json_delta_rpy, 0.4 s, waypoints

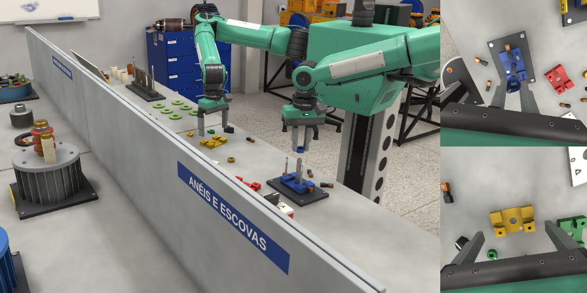R 507 -289 61, 0 1 -100, 100 6 0, 110. L 549 142 145, 0 0 -100, 81 -59 0, 23. Base. Camera 1447 793 622, -61 -68 -40, -74 67 1

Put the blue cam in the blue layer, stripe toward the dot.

{"right": {"position": {"x": 0.0, "y": -0.1, "z": 0.0}}, "left": {"position": {"x": 0.0, "y": 2.2, "z": -5.1}, "rotation": {"roll": -0.1, "pitch": -0.4, "yaw": 6.1}, "grip": 0.12}}
